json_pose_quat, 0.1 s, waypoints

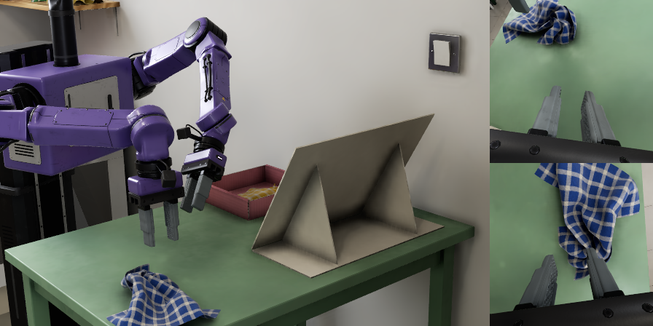R 608 -363 117, 7 -3 -100, -41 -91 0, 40. L 539 -159 105, 12 -68 -72, -92 20 -34, 29. Base. Camera 1504 -1497 685, -50 82 -28, 85 52 -3
{"right": {"position": [0.608, -0.363, 0.117], "rotation": [0.009, 0.977, -0.210, 0.040], "gripper": 0.040}, "left": {"position": [0.539, -0.159, 0.105], "rotation": [0.161, 0.534, -0.758, 0.338], "gripper": 0.029}, "base": [0.000, 0.000, 0.000]}

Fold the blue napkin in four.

{"right": {"position": [0.619, -0.344, 0.117], "rotation": [0.008, 0.976, -0.211, 0.042], "gripper": 0.041}, "left": {"position": [0.538, -0.159, 0.105]}, "base": [0.000, 0.000, -0.017]}
